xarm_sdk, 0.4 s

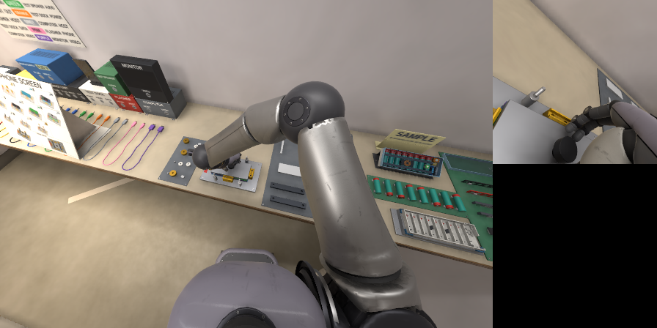R 454 77 53, 0 0 -100, 80 -59 0, 37, tips 13 14 105, 20 65 106, 6 64 105, -8 34 53. Base. Head 2 58. Camera 120 3 598, 53 2 -85, 4 -100 0
arm.set_servo_cartesian([454.3, 77.1, 53.0, -180.0, 0.1, 53.5])
arm.set_gripper_position(395)
arm.move_thumb(13.3, 14.3, 104.8)
arm.move_index(20.5, 64.6, 105.6)
arm.move_middle(5.7, 64.1, 105.5)
arm.move_ring(-8.1, 34.1, 53.1)
base.move(0.0, 0.0, 0.0)
head.move(2.4, 57.9)

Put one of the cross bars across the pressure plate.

arm.set_servo_cartesian([453.9, 76.9, 63.4, -180.0, 0.1, 53.5])
arm.set_gripper_position(388)
arm.move_index(19.5, 63.6, 105.6)
arm.move_middle(5.7, 64.2, 105.4)
arm.move_ring(-8.1, 34.1, 55.1)
